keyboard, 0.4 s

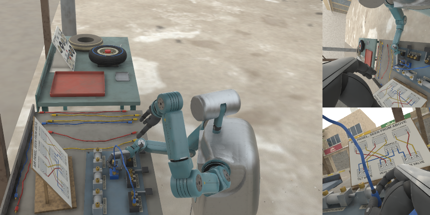R -163 1256 1535, -12 40 -91, -97 -23 3, 1, tips 20 35 106, 20 58 107, 6 45 62. L -23 761 1186, -59 81 2, -12 -6 -99, 96, tips 15 12 123, 21 -106 124, 4 -106 125. Base. Camera 2153, 3 49 87, 100 -7 0

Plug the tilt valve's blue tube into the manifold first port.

R> a1 f3 x1
